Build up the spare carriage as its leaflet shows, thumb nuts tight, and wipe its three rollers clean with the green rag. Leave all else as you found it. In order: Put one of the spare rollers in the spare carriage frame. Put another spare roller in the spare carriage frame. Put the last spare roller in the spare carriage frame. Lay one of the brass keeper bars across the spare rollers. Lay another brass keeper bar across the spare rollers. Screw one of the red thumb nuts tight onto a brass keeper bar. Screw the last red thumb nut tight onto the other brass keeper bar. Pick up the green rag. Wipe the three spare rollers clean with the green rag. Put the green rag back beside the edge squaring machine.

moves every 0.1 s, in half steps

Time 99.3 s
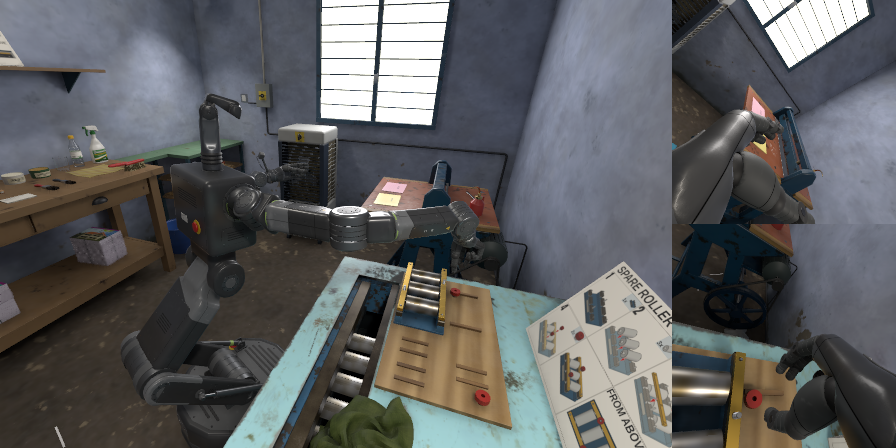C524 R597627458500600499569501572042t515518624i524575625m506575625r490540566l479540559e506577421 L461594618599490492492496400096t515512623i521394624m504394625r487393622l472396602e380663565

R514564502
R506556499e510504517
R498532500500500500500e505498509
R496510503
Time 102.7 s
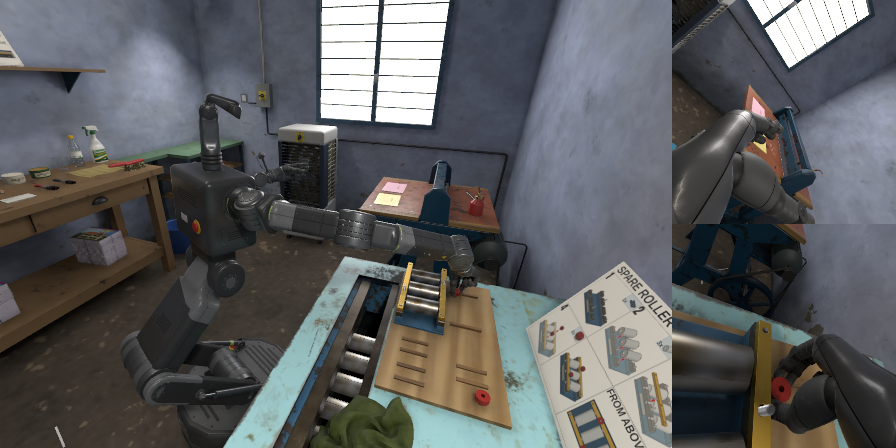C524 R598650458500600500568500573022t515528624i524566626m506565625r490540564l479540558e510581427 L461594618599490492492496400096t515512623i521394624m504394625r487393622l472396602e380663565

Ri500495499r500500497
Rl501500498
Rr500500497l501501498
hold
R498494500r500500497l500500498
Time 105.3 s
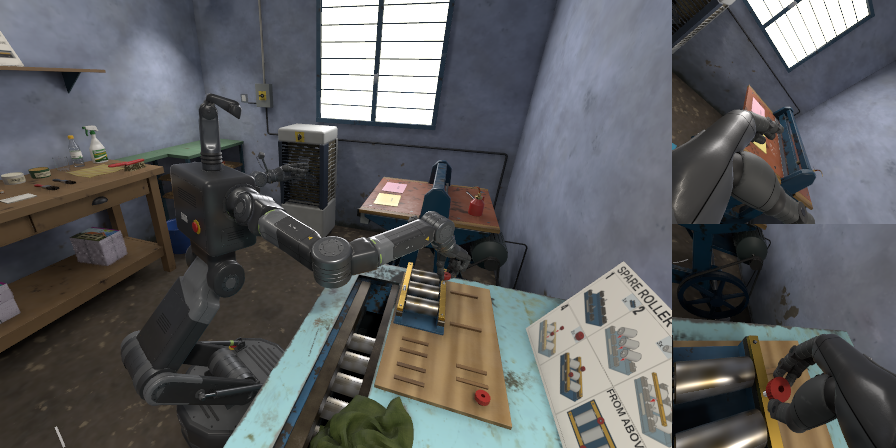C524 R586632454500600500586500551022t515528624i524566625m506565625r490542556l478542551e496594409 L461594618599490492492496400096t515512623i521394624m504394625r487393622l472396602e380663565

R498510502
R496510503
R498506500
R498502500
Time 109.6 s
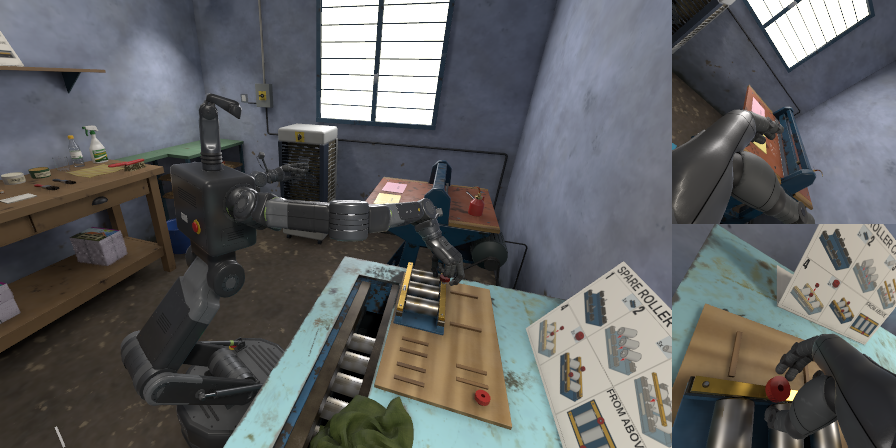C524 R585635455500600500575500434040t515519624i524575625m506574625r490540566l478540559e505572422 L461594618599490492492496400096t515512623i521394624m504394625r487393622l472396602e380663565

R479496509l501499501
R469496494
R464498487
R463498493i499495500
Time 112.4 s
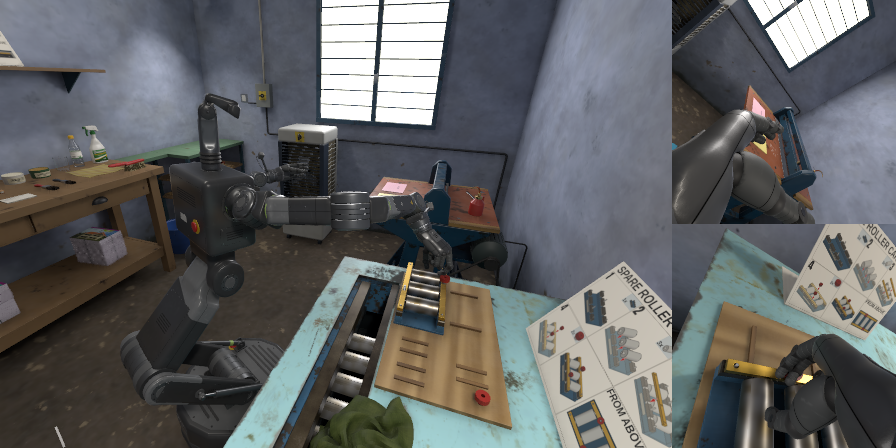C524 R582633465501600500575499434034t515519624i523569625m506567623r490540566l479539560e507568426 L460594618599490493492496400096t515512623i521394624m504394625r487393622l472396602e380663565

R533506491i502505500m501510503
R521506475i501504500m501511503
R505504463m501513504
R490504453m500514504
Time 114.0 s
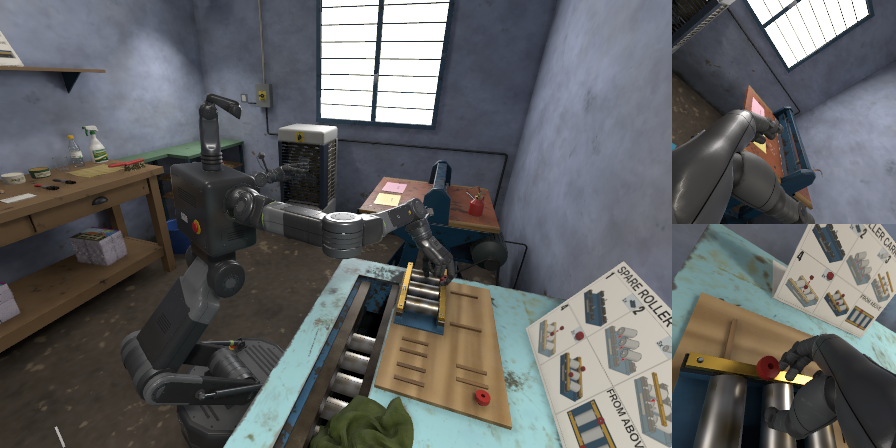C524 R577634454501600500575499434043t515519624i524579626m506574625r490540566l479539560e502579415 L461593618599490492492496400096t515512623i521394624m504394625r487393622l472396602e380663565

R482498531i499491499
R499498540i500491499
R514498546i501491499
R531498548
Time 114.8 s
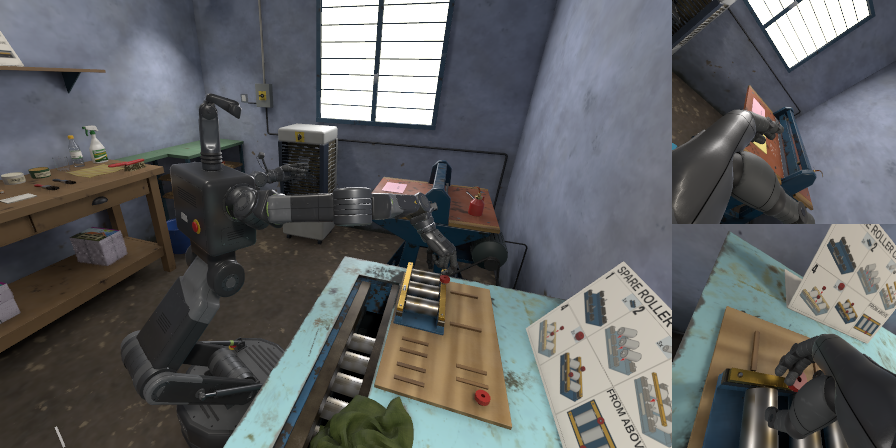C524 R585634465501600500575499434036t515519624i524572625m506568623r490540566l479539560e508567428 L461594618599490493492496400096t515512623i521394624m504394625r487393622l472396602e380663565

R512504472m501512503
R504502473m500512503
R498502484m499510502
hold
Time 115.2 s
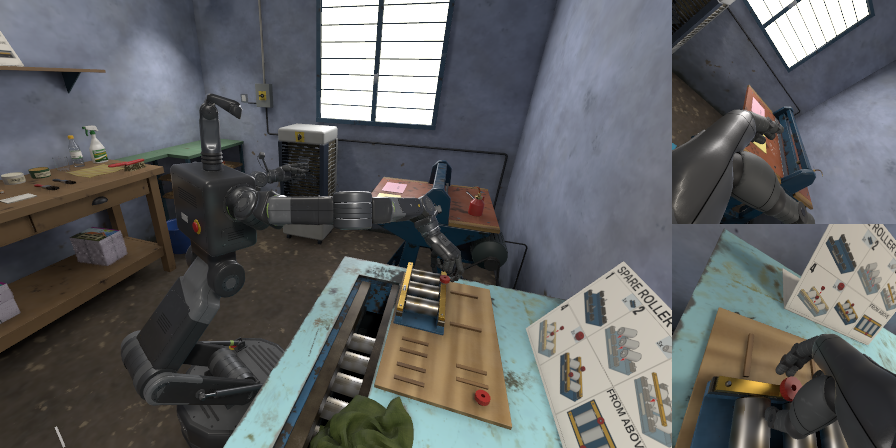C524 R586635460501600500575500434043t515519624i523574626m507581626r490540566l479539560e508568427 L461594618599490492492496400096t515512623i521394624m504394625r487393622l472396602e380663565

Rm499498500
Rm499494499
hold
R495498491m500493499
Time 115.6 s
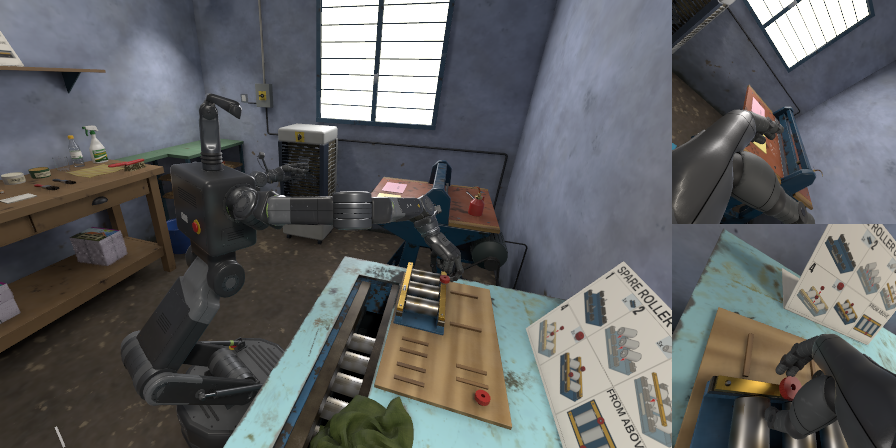C524 R586634460501600500575500434043t515519624i523574626m506579626r490540566l479539560e508568427 L461594618599490492492496400096t515512623i521394624m504394625r487393622l472396602e380663565

R487496476m500493499
R475496467m500493498
R463498469m499493498
R459498479
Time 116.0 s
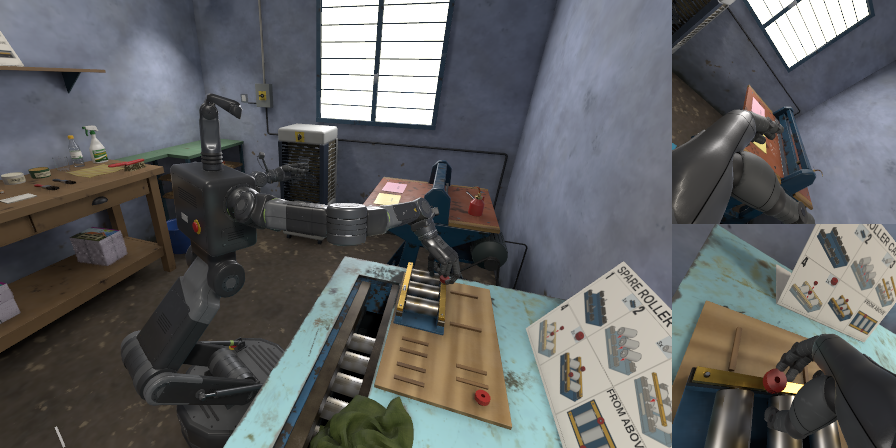C524 R582634454501600500575499434041t515519624i524579626m506572624r490540566l479539560e504573419 L461594618599490492492496400096t515512623i521394624m504394625r487393622l472396602e380663565

R461498493i499496499m500499500
R467500509i499494499m500503501
R477500523i500492499
R486498528i500492499
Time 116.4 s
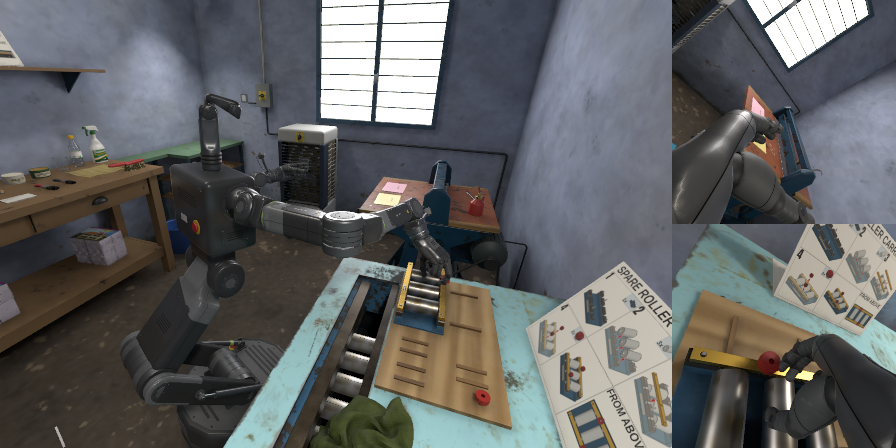C524 R576635455501600500575499434042t515519624i523579626m506573625r490540566l479539560e502578415 L461593617599490492492496400096t515512623i521394624m504394625r487393622l472396602e380663565

Ri501491499
Ri501491499
Ri502493499
Ri502498500
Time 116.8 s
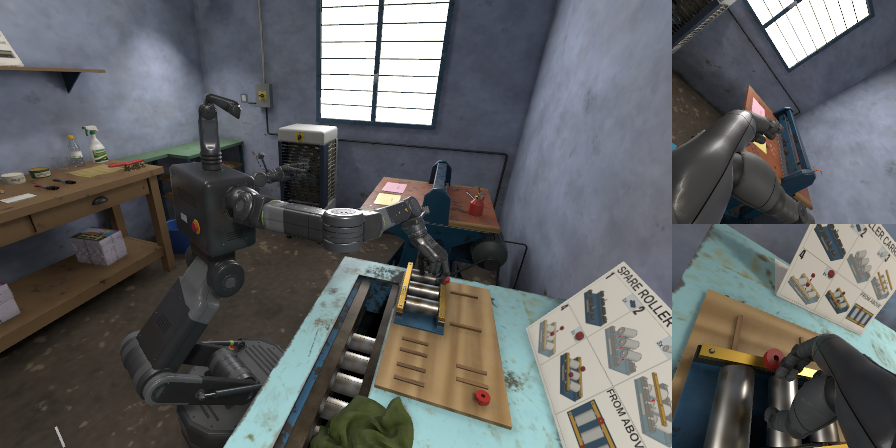C524 R575634457501600500575499434037t515519624i522568624m506574625r490540566l479539560e502576416 L461594618599490493492496400096t515512623i521394624m504394625r487393622l472396602e380663565

R499498504i502501501
R488498502i502504501
R481498494i502505501
R493498477i500504501
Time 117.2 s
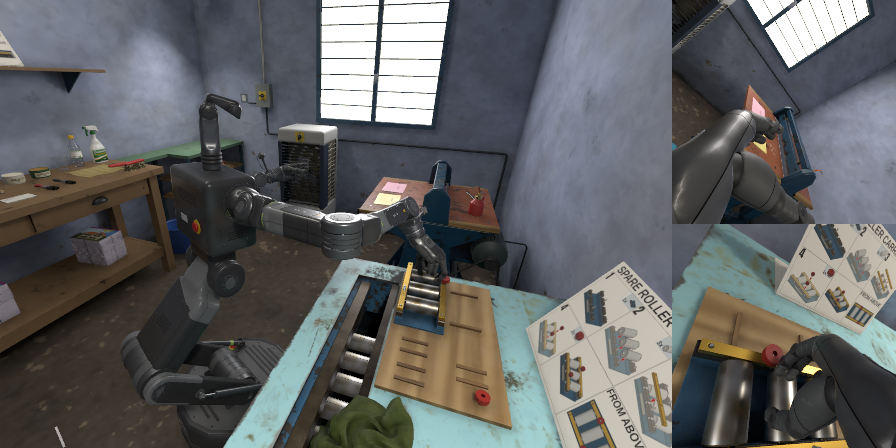C524 R573634457501600500575500434039t515519624i525572625m506574625r490540566l479539560e501579415 L461594618599490492492496400096t515512623i521394624m504394625r487393622l472396602e380663565

R511498462i499503500
R532498467i499502500
R540498482
R528496496
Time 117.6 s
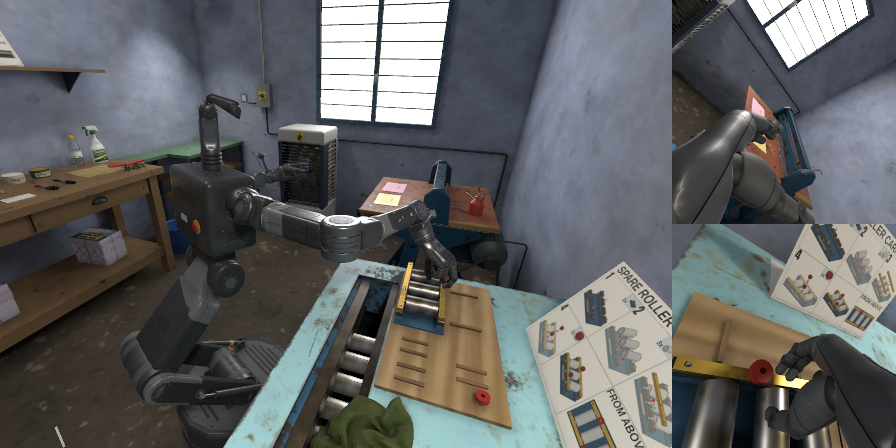C524 R580635450500600500575500434040t515519624i524574625m506574625r490540566l479539560e501580414 L461593618599490492492496400096t515512623i521394624m504394625r487393622l472396602e380663565

R510496501
hold
hold
hold
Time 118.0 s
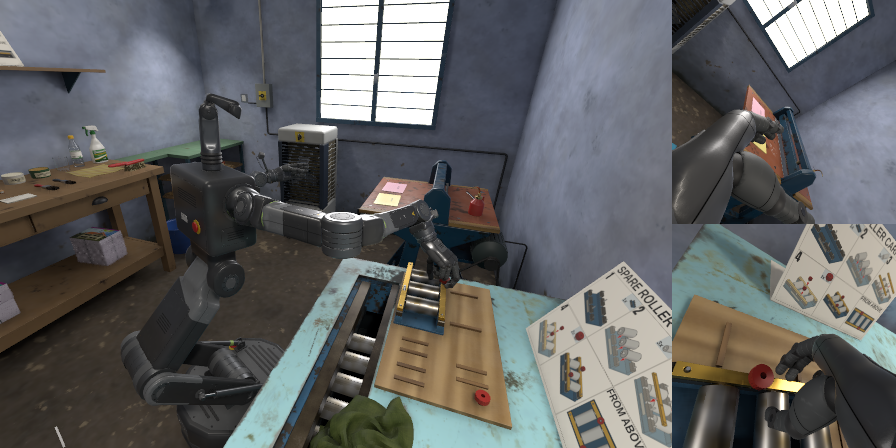C524 R580634450501600500575500434040t515519624i524574625m506574625r490540566l479539560e501579415 L461594618599490492492496400096t515512623i521394624m504394625r487393622l472396602e380663565

R503498504t500501500
R521502517t500503500i500499500m500499500
R536504529t501507499i500497500m500497499r500500498l500500499
R530502524498500500500t500501500i500499500m500499500r500500499l500501500
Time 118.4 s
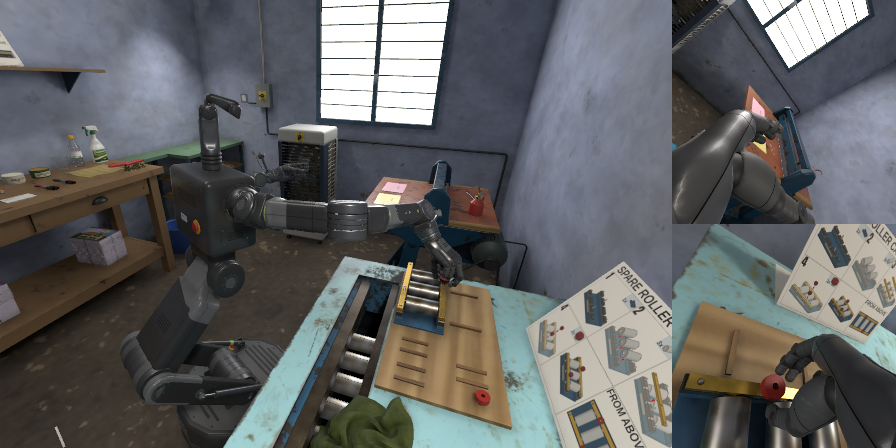C524 R585635454500600500575500434034t515523624i524572625m506572625r490540566l479539559e505572420 L461594618599490493492496400096t515512623i521394624m504394625r487393622l472396602e380663565

R510500513t500505500i500497500m500497500l500500499
Rt500499500i500499500m500499500r500500501l500500501
Rt500499500m500499500
R498496498
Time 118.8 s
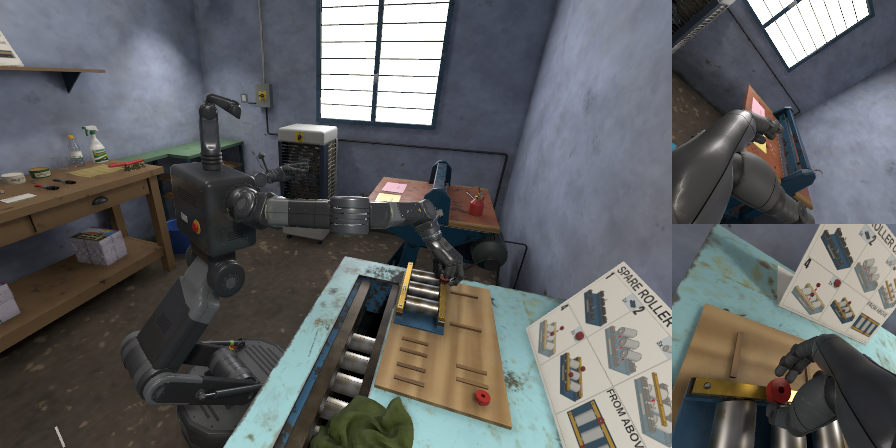C524 R586636455500600500575500434033t515523624i524571625m506571625r490540566l479539560e506570423 L461594618599490492492496400096t515512623i521394624m504394625r487393622l472396602e380663565

hold
R498496500500478500500
R498496500500438500500
R498498498500410500500
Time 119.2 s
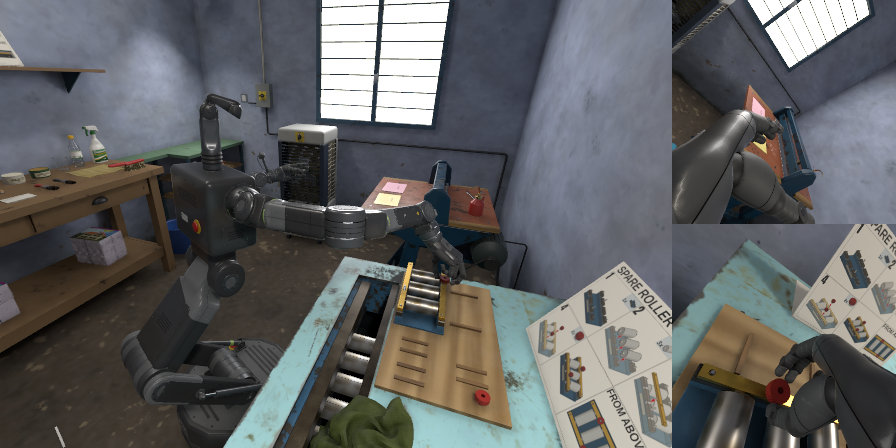C524 R586635455500600500590500457033t515523624i524571625m506571625r490540566l479539560e503575417 L461594618599490492492496400096t515512623i521394624m504394625r487393622l472396602e380663565

R498500500500402500500
R498500502500402500500e467606466
R498498502500406500500
R498498500500408498500
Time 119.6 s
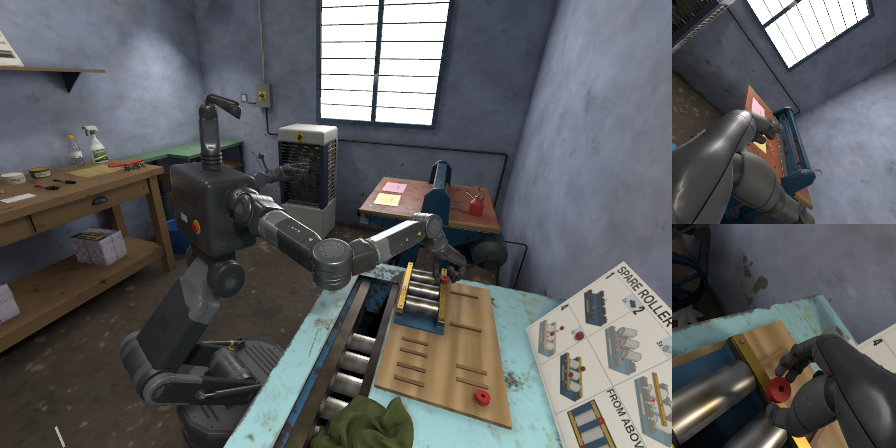C524 R586636455499600500597501524033t515523624i524571625m506571625r490540566l479539560e496596409 L461594618599490492492496400096t515512623i521394624m504394625r487393622l472396602e380663565

R498496502500408498500
R498498500500412498500
R500496500500442498500
hold
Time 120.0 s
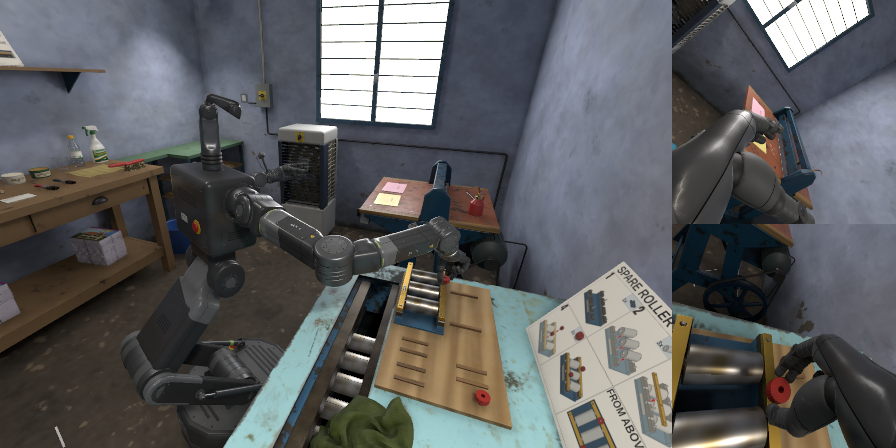C524 R586636455501600500574500568033t515523624i524571625m506571625r490540566l479539560e497594410 L461593618599490492492496400096t515512623i521394624m504394625r487393622l472396602e380663565

R498498500500496500500
Rt500501500i500498500m500498500
Rt500507500i500492500m500493500
Rt500506500i500494500m500495500
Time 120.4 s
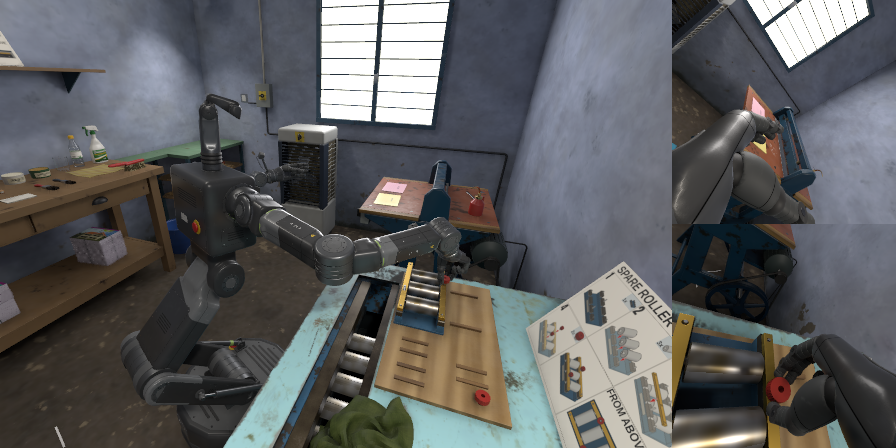C524 R586636455500600500573499568026t515526624i524567626m506567625r490540566l479539560e497593410 L461594618599490492492496400096t515512623i521394624m504394625r487393622l472396602e380663565

Rt500508498i499496499m500497499r500500499l500500499
Rt502518494i498492497m500493497r500500497l501500497
Rt503530488i498486495m500488494
Rt503531487i498484494m500487494r500500497l501500497
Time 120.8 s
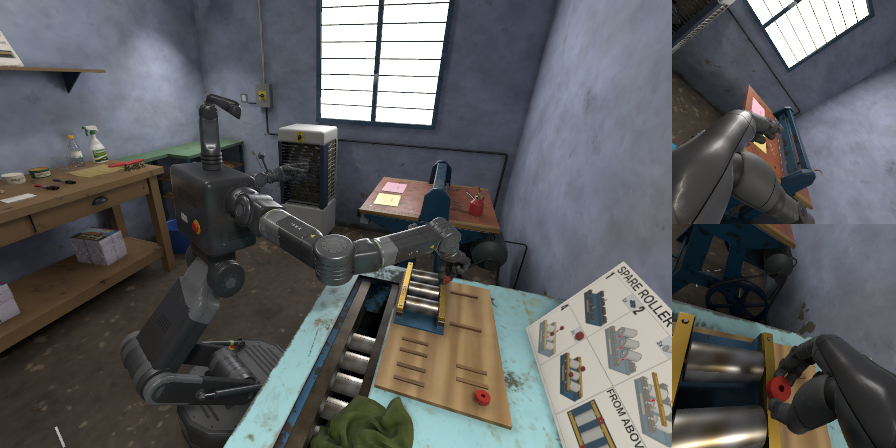C524 R586636454500600500573500568020t515530623i523566625m506564624r490540564l479539557e497593410 L461594618599490492492496400096t515512623i521394624m504394625r487393622l472396602e380663565

Rt503529489i498484495m499488495r500500497l501500497
Rt502521493i499488496m499492497r500500497
Rr500500497l500500498
Rr500500497l500500498
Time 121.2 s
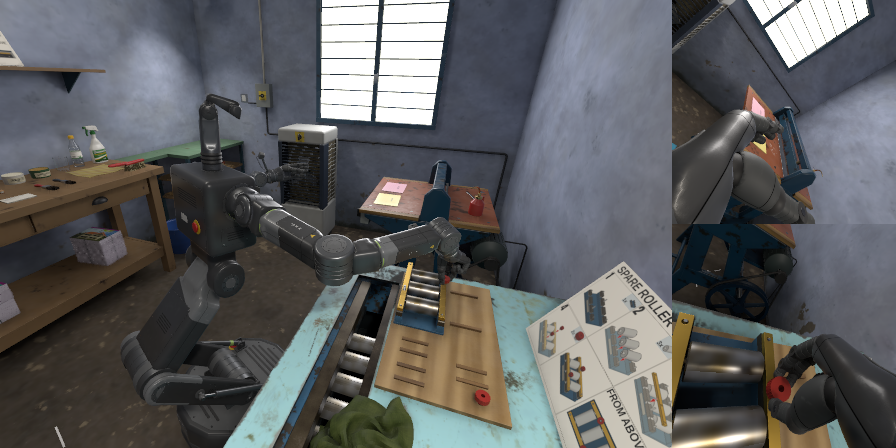C524 R586636454500600500573500568020t515530624i524566625m505564624r491540560l479539554e497593410 L461593618599490492492496400096t515512623i521394624m504394625r487393622l472396602e380663565

R498496502498504500500i498488497l500500498
R496496503498532500500
R496496503500566500500r499501498l500501499
R498496502500588500500t504525491i498486496m500490497l500501499e489530495
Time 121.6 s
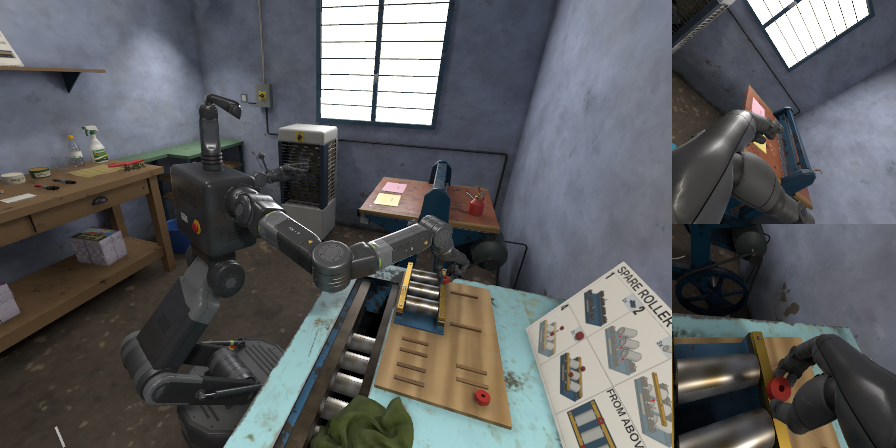C524 R586636454500600500590500543020t514530623i524566625m505564624r490540558l479540552e496597409 L461594618599490492492496400096t515512623i521394624m504394625r487393622l472396602e380663565

R498496502500594500500t505528489i498485495m500489496
R500496502500594498500t506531487i497483494m500487494r500502499l500501499
R501496504500590498500t506533487i497481494m500485494
R500496502500586500500t507533486l500501499
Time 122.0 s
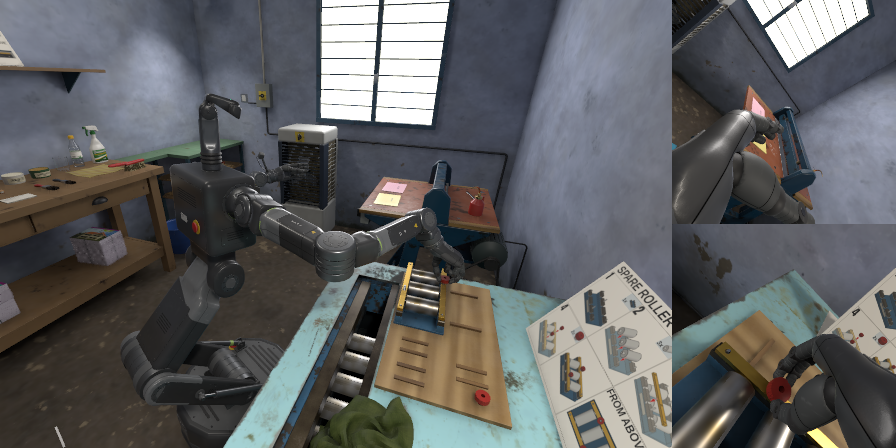C524 R586636455500600500598500479019t512530624i524564625m506563624r490542556l478541551e498591410 L461593618599490492492496400096t515512623i521394624m504394625r487393622l472396602e380663565

R500496498500590500500r500502499
R500496498498596500500
R500496500498600500500t510534486
R500496500498600500500
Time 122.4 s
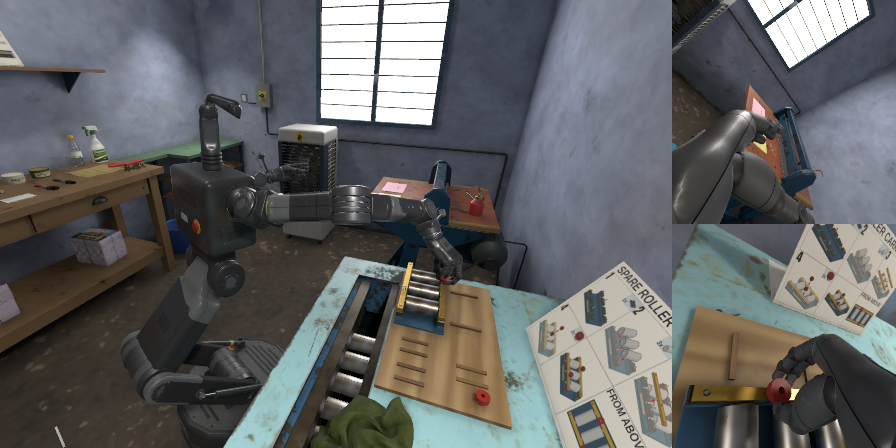C524 R586636455501600500563500422018t508530623i525562625m507564625r490543556l478542551e507565427 L461594618599490493492496400096t515512623i521394624m504394625r487393622l472396602e380663565

R498498500500488500500t514534486i496485494
hold
Rt516535485
hold
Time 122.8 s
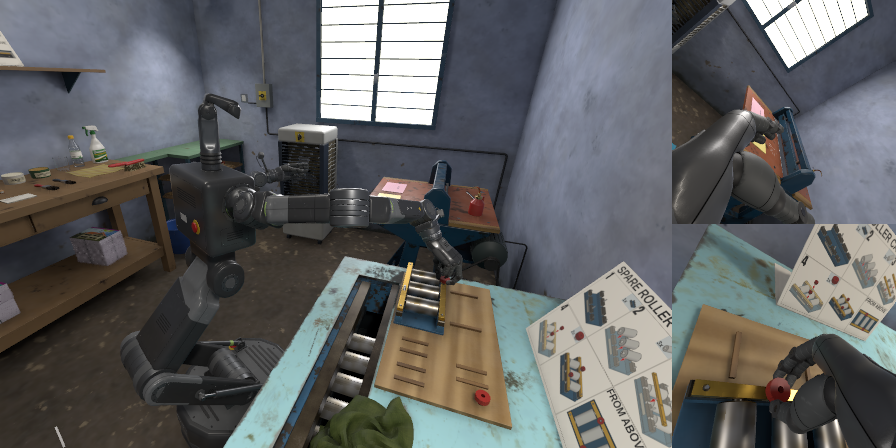C524 R586636455501600501574500432019t513529624i524564625m506563624r490543556l478542551e506566425 L461593617599490492492496400096t515512623i521394624m504394625r487393622l472396602e380663565

R500498502
Rt509528489i498486495m499489495
Rt504511497i499495498m500496498
Rt500499500i500501500m501500500
Rt500499500i500501500m500501500
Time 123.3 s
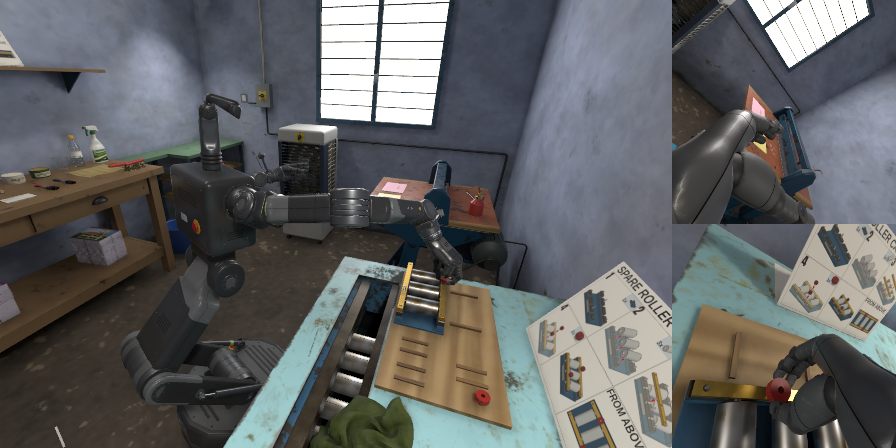C524 R586636455501600500573500432022t512527624i524564625m506563624r490543556l478542551e506566425 L461594618599490492492496400096t515512623i521394624m504394625r487393622l472396602e380663565

Rt501499500i500502500m500502500
Rt501499500i500503500m500502500
Rt501495500i500505500m500505500r500499501l500500501
Rt502494500i500505500m500506500r500498504l500499504
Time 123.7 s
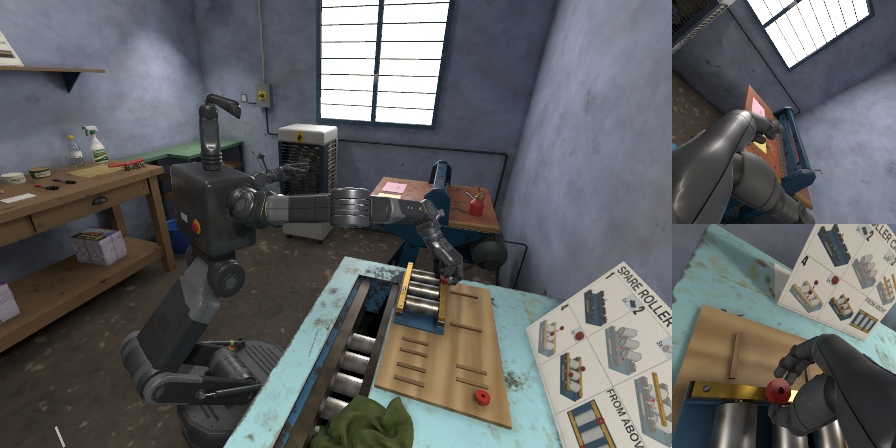C524 R586636455501600500573500432030t513523624i524569625m506568625r490543556l478541551e506566425 L461594618599490492492496400096t515512623i521394624m504394625r487393622l472396602e380663565

Rt502496500l500499503
Rt502500500m500502501r500498506l501498505
Rm500501501r500500504l500500503
Rr500500504l500500503
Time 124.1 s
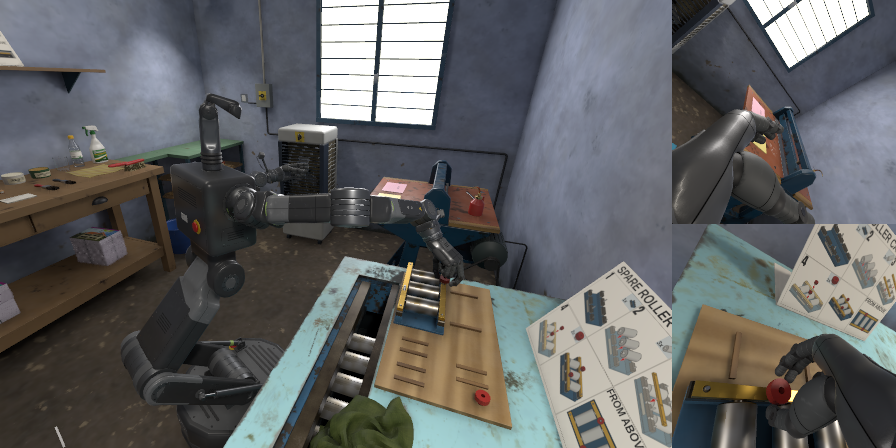C524 R586636455501600500573500432035t515522624i524571625m506571625r490541563l478540557e506566425 L461594618599490492492496400096t515512623i521394624m504394625r487393622l472396602e380663565

R498496502498498502500r500500502l500500502
R498496502498482502500r500500502
R498498502500466500500r500500502l501500501
R498500500500472500500l501500501
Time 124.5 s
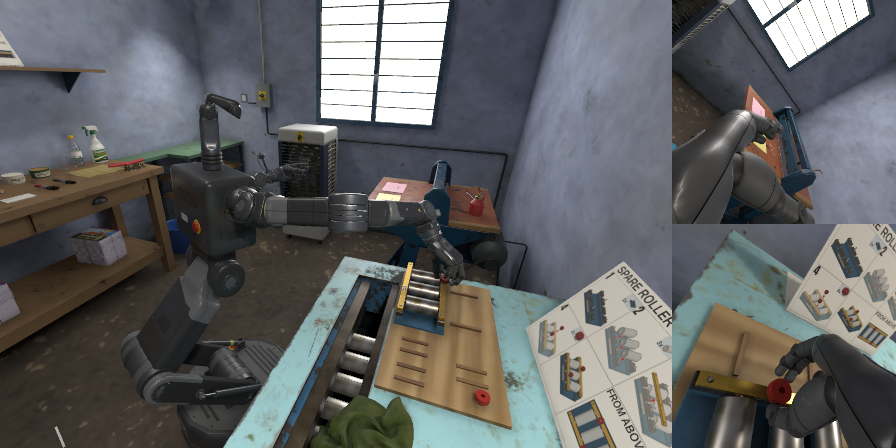C524 R586636455500600500583500444034t515522624i524571625m506571626r490541565l478540558e505568422 L461594618599490492492496400096t515512623i521394624m504394625r487393622l472396602e380663565

R498498498500488500500r500499501
Rl500499501
Rt500502500i500498500m500497500
Rt500507500i500493500m500492500
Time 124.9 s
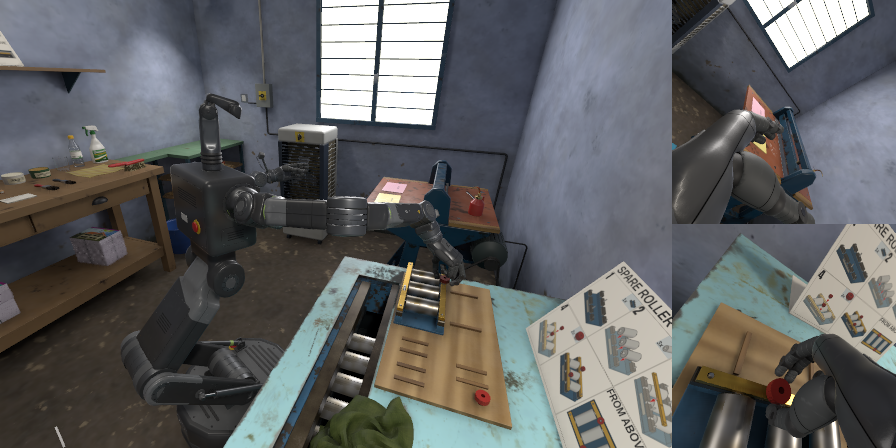C524 R586636455499600500584500446034t515522624i524571625m506571626r490540566l479539559e504569420 L461594618599490492492496400096t515512623i521394624m504394625r487393622l472396602e380663565

Rt500506500i500494500m500495500
Rt501511498i499495499m500495498r500500499l500500499
Rt503525492i498490497m499490495r500500497l501500498
Rt505539482i497482493m499483491l501500497
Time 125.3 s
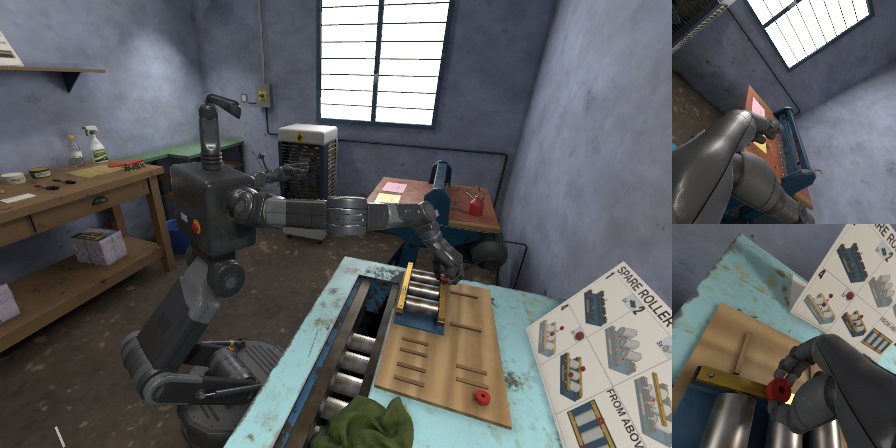C524 R586636455499600500584500446021t515529624i523565625m506564624r490540564l479539558e504569421 L461594618599490492492496400096t515512623i521394624m504394625r487393622l472396602e380663565

Rt505541479i498480492m499482491r500500497
Rt505541479i498478491m500481491r500500497l501500497
Ri497478492r500500497
Rr500500497l500501498
